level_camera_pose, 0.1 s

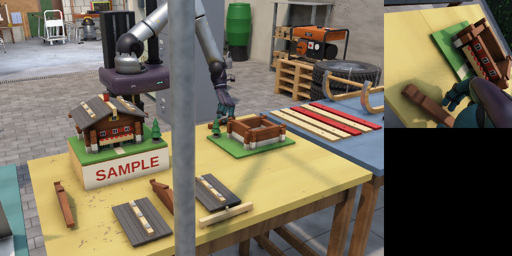R 140 584 1524, -28 96 -2, 63 17 -76, 29, tips 15 25 124, 23 69 125, 6 68 125, -10 40 66, -21 39 59. Base. Camera 616, 0 38 92, 100 0 0
R535646631472596498563517424029t500500500i500500500m500500500r500500500l500500500 B500500500

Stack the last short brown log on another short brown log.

R535649631472596498563517424023t500502500i500497500m500495500l499500500
